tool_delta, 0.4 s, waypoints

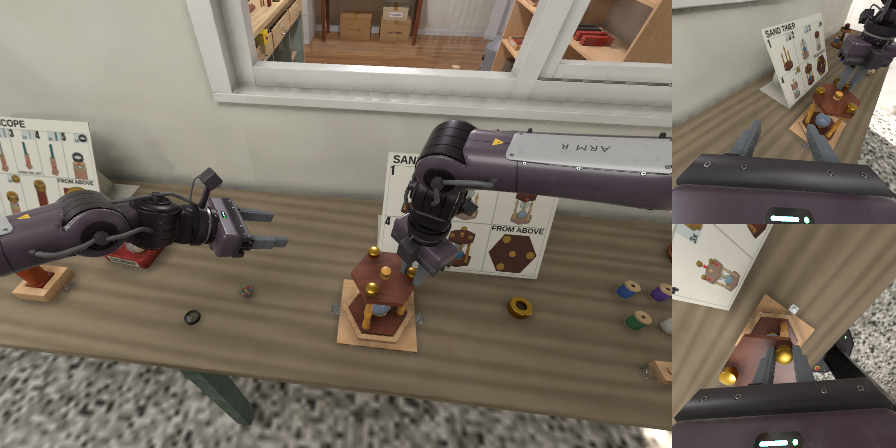R 153 517 348, 0 100 0, 55 0 -83, 24. L -122 452 406, 74 53 41, 49 -1 -87, 64. Base. Head 6 47. Camera 1524, 0 73 68, 100 0 0

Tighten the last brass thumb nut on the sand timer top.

R501500500500500611491 L500500500500500500500 B501500500
